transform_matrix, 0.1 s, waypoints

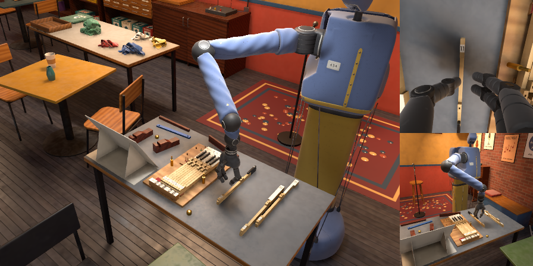R 679 -389 91, 0 -1 -100, -21 -98 1, 22, tips 0 -23 177, 15 22 178, -15 21 178. Base. Camera 1999 88 1293, -75 -37 -55, -45 89 2
matrix: 0.978 -0.211 -0.001 0.679 -0.211 -0.977 -0.015 -0.389 0.002 0.015 -1.000 0.091; gripper: 0.022; thumb: 0.000 -0.023 0.177; index: 0.015 0.022 0.178; middle: -0.015 0.021 0.178
base: 0.000 0.000 0.000

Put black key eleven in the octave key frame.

matrix: 0.977 -0.211 0.000 0.677 -0.211 -0.977 -0.009 -0.376 0.002 0.009 -1.000 0.086; middle: -0.015 0.022 0.178
base: 0.000 0.000 0.001
